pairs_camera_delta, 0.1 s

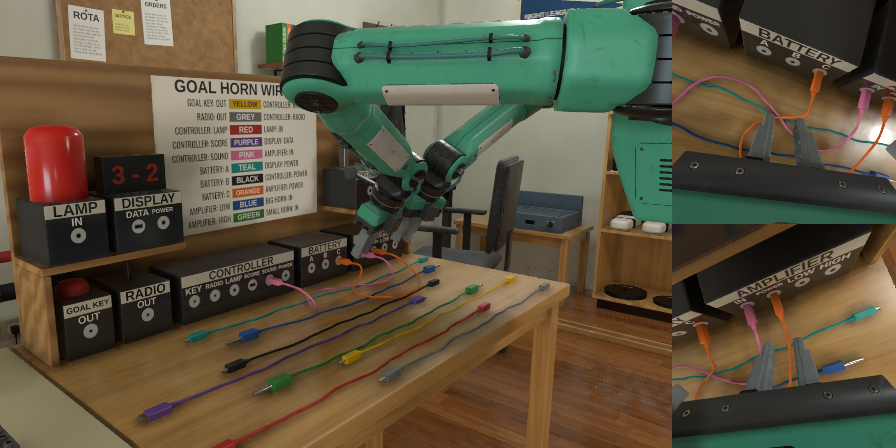R 154 29 1277, -37 79 49, 78 -1 62, 23. L 53 54 1151, -36 78 51, 56 -25 79, 23. Base. Camera 359, 0 -98 -19

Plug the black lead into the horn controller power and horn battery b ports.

R: position x=+10 y=+3 z=-15 rotation rx=+0.0 ry=+9.0 rz=+0.7 | L: position x=-17 y=+9 z=-45 rotation rx=-1.1 ry=-9.3 rz=-1.8 | base forward=+0 left=+0 turn_left=+0.0
